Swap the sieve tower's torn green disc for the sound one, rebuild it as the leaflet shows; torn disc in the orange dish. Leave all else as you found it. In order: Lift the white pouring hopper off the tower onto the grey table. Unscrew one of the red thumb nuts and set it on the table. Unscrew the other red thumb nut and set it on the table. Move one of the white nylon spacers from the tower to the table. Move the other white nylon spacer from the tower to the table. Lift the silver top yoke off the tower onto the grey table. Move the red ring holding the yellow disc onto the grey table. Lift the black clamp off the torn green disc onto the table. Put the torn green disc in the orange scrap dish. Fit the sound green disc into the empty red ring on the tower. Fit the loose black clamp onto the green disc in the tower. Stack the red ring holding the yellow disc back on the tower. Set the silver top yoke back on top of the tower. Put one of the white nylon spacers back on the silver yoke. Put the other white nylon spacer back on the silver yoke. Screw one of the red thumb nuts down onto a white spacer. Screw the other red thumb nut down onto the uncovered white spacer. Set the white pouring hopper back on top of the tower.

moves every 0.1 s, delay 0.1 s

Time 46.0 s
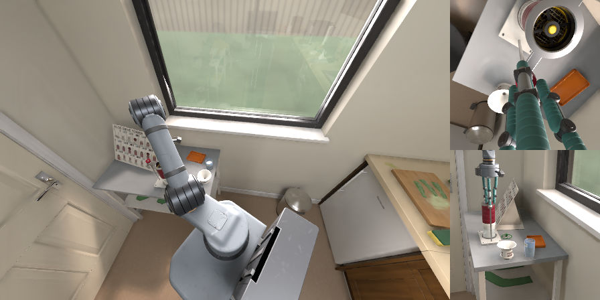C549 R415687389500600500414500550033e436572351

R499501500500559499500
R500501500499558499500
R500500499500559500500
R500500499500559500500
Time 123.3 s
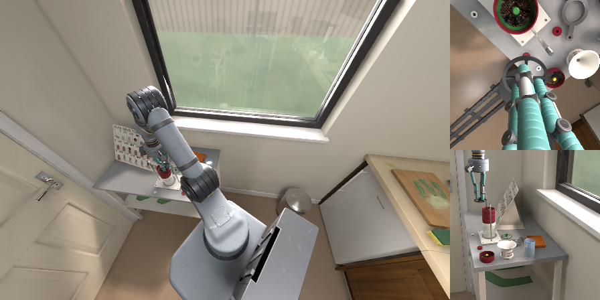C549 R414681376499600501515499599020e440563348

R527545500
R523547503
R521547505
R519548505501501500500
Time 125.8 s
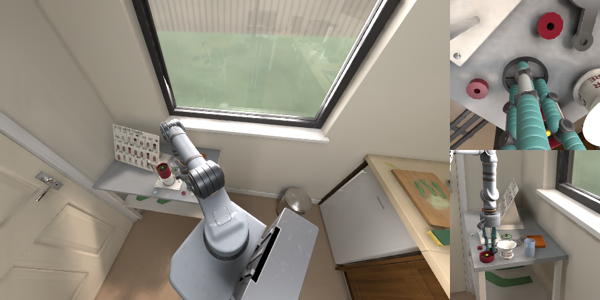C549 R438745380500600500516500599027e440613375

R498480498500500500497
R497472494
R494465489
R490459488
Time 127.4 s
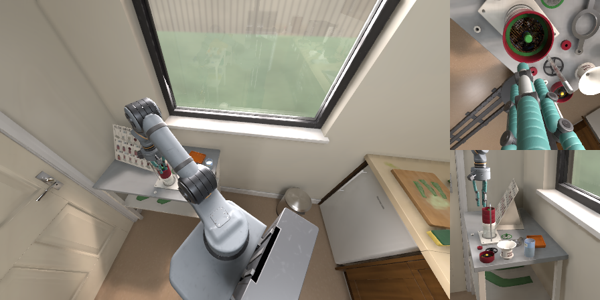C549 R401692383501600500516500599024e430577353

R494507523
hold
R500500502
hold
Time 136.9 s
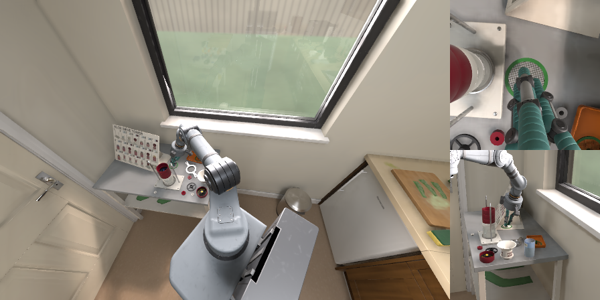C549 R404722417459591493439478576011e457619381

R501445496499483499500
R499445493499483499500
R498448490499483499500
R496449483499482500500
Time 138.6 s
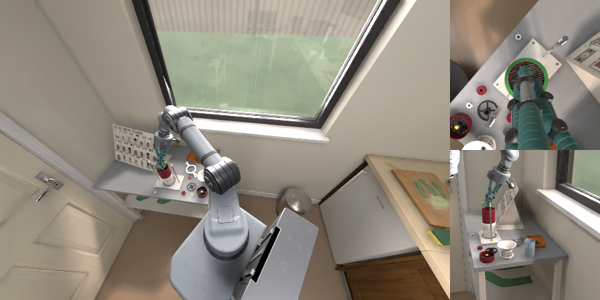C549 R397692392469590468407478528011e451597374

R502512502
R501519500
R500520499
R500516500
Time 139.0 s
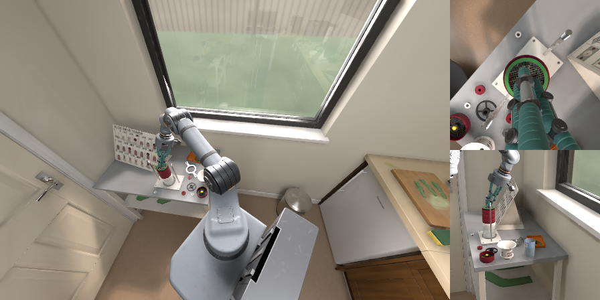C549 R398697393469590468407478528011e451601375

R500511501
R500507500
R499504500
R500503500
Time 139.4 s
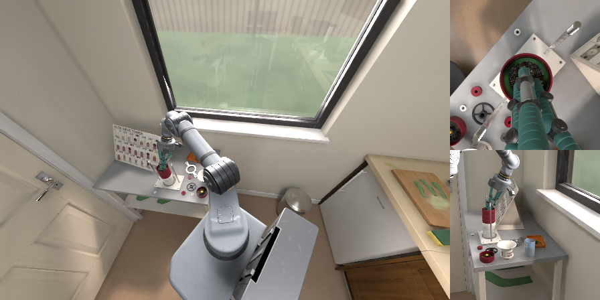C549 R398702393469590468407478528011e450604376

hold
hold
hold
R500500500500500500510
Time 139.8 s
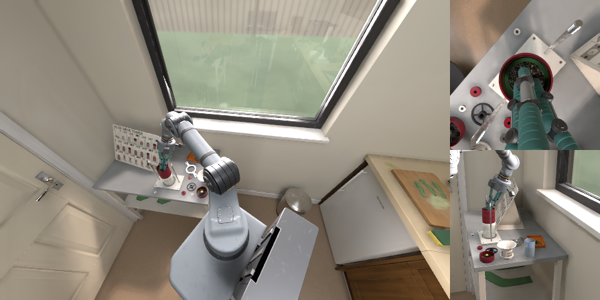C549 R398703393469590468407478528011e450605376

R500500500500500500507
hold
hold
R500494500500500500503
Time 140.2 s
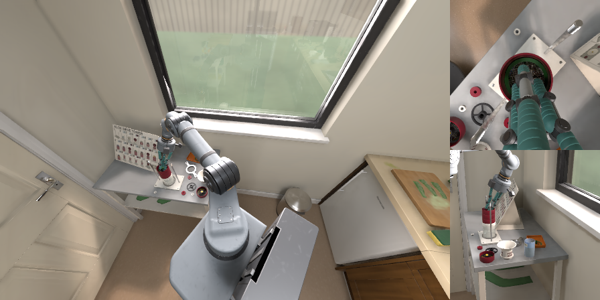C549 R398703393469590468407478528019e450605376

R500484500
R505480505501504497513
R516485516502511491500
R527491526503518486500
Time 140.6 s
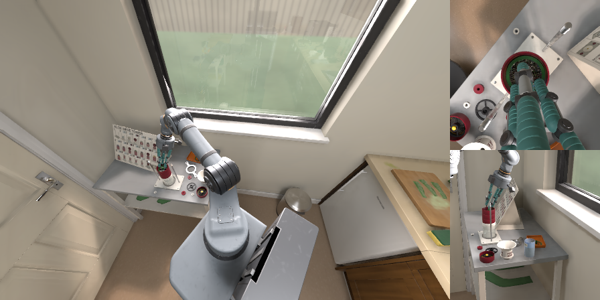C549 R400697394471591471407481533028e451600375

R535497532504524484500
R539505531506527483500
R542516526507528484500
R539527515508527485500e504500498
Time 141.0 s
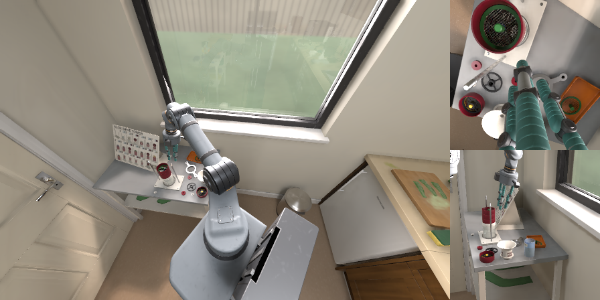C549 R415697407485598486423498564032e454594376

R536536505510527486500
R529540493508520490500
R524541482504510495500
R520540474
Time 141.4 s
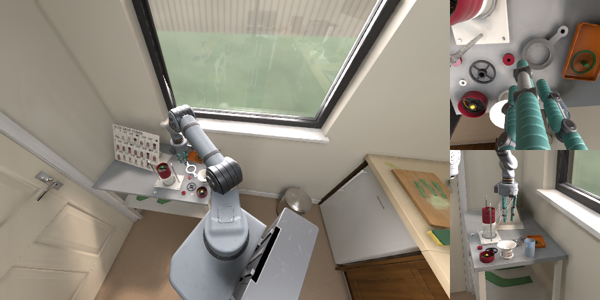C549 R430712407499600499448500586032e455595375

R516537469
R513534464
R510530460
R507525461
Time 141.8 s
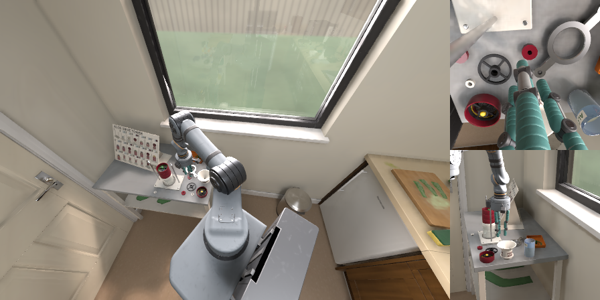C549 R436728393500600500449500586032e453601373

R505518467
R503511477
R501504491500500500500
R500500498
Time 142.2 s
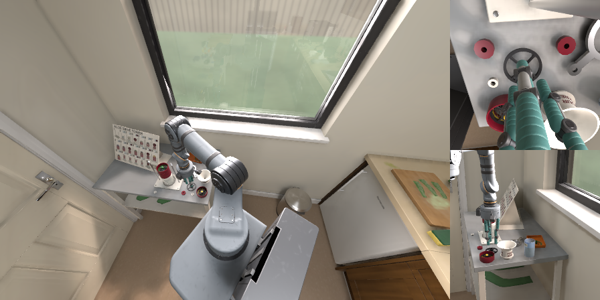C549 R438735380500600500449500586032e449604369

hold
hold
R500512501
R500523500
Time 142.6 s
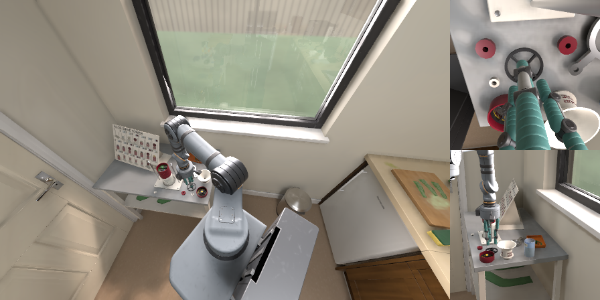C549 R438735380500600500449500586032e449604369

R500522500
R499514501500500500480
R500509500
R500506499
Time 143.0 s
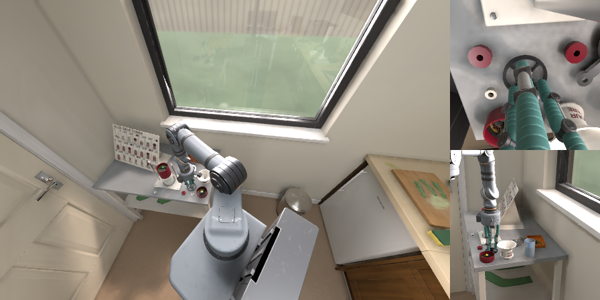C549 R438744380500600499449501586030e448612370

hold
R500501501
hold
R500501500
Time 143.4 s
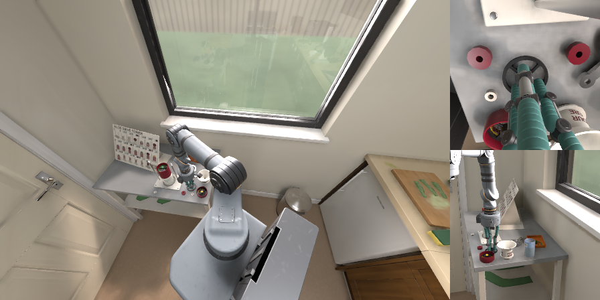C549 R438745380500600500449500586021e448614370

R500501500
hold
hold
R500493500e504494497
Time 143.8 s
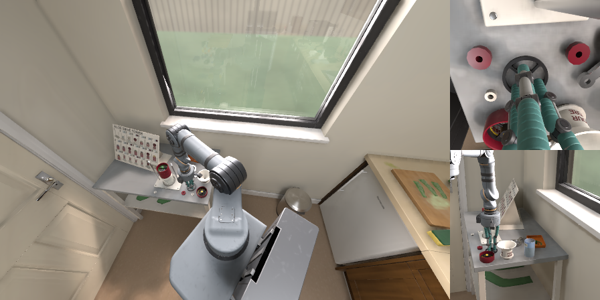C549 R438745380500600500449500586020e448614370

R500484500
R499474497500503500500
R498468493500506500500
R496460492500508500500
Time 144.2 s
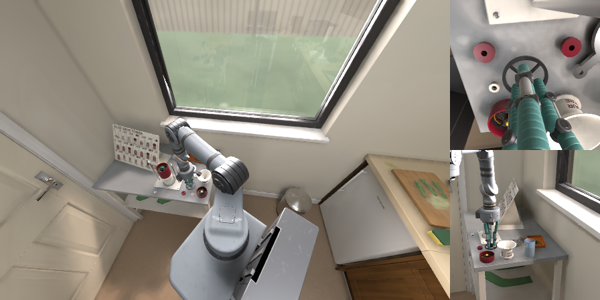C549 R437736379499600500452500588020e449607368

R494455491499509499500
R492452491499510499500
R490452492499510499500
R487452493499510499500
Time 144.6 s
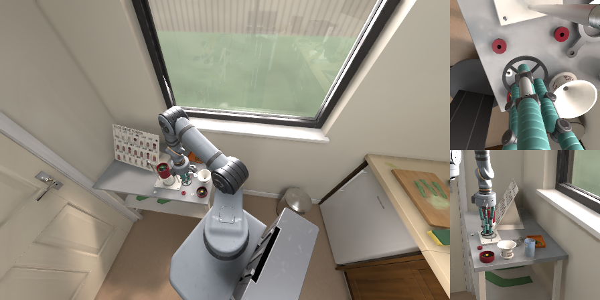C549 R434716376500600500464499593020e450589363

R484452494499510500500
R481454495500510500500
R478455497500510499500
R474458500499510499500
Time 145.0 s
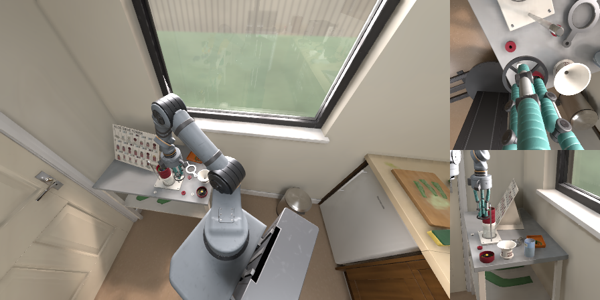C549 R426693374500600501480499598020e452570353

R469462502499510500500
R464467506500509500500
R459473511500509500500
R457488517500510500500
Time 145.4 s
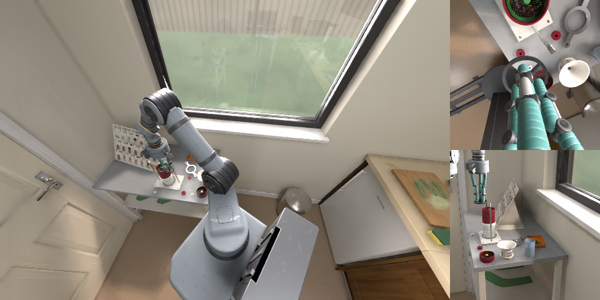C549 R413679376500600500493500600020e450566350

R459504523500510500500
R467520528501510500500
R478531528501510501500
R489533523501508501500
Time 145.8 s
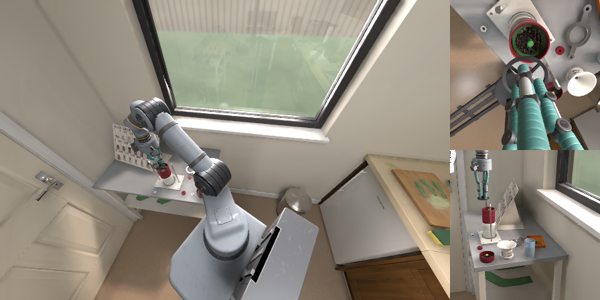C549 R399683386501600499508501600020e438576354

R497528517501506501500
R500521509
R500515503501501501500
R500508500
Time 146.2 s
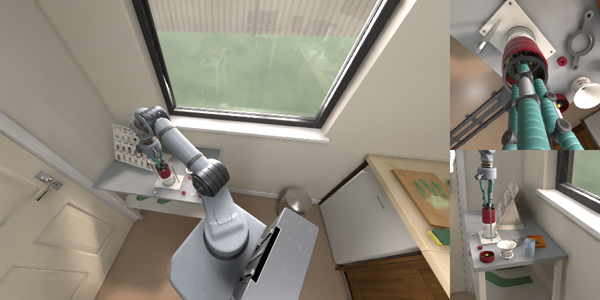C549 R397694392500600500515500599020e434587359

hold
hold
hold
R501506501
R501512501
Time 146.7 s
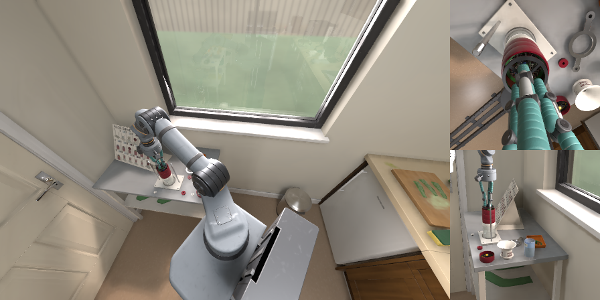C549 R397696392500600500515500599020e433589360

R500513501
R499512500
R500509500
R500506500
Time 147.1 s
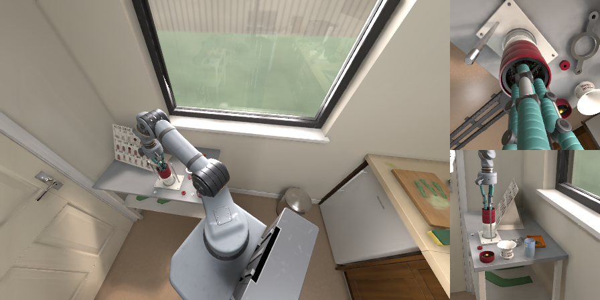C549 R397701392500600500516500599020e432592361

R500507500e502507501
R500509500
R501512500
R500516500
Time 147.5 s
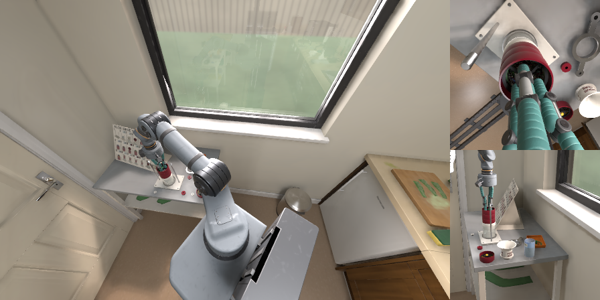C548 R396703392499600500516500599020e432594362

R500516500
hold
hold
R500508500
R500501500
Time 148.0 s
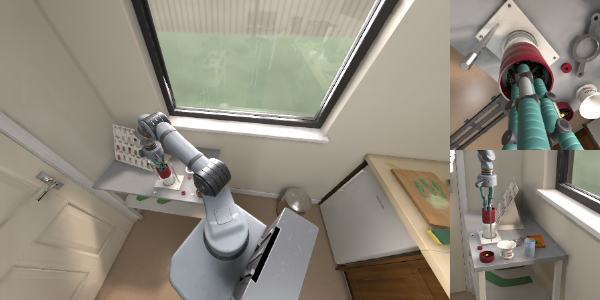C548 R396703393499600501516499599020e431594362

R500497500
R501495499
R501495499
hold
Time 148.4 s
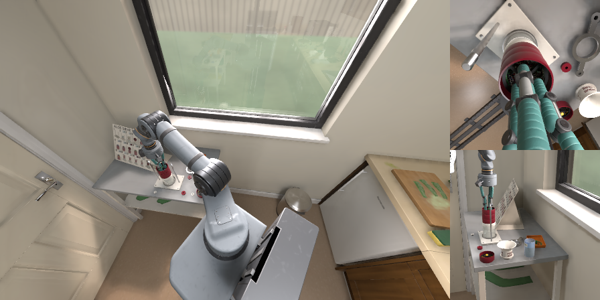C549 R397702392500600500516500599020e433592361

hold
hold
hold
hold
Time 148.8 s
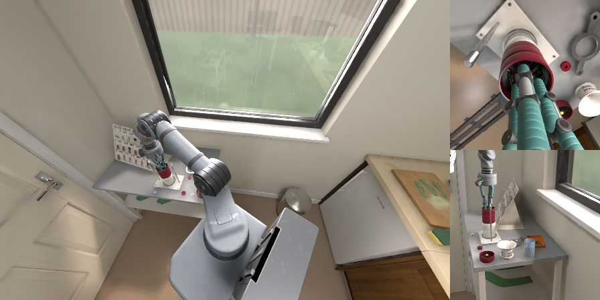C549 R397702392500600500516500599020e433593361

R500502500
R500505501
R500504501
hold
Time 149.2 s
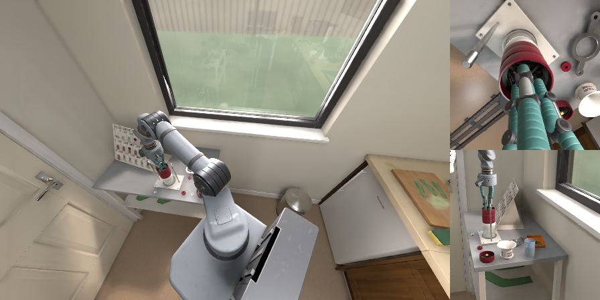C549 R397703392500600500516500599020e433593361

hold
R500501499500500500510
R500501499500500500507
R500500500
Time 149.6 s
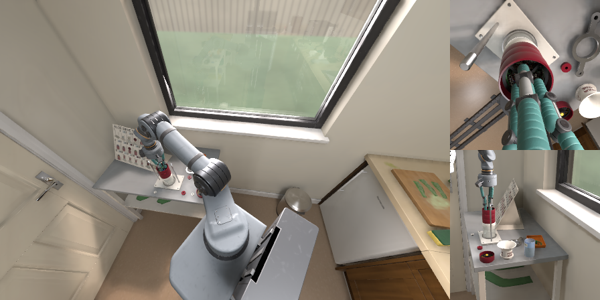C549 R397703392500600500515500599024e433594361

hold
R500498500
R500491500
R500482498500500500540
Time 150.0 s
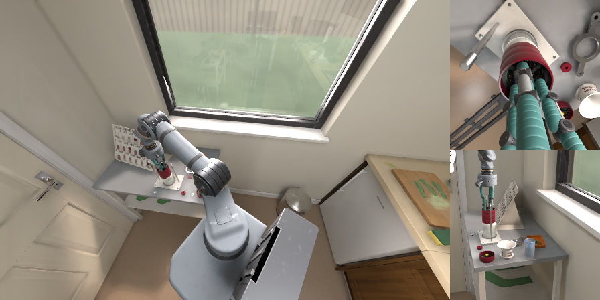C549 R397703392500600500516500599027e433593361

R501476488500500500540
R505475477500500500540
R518482468500500500540
R532493465500500499540
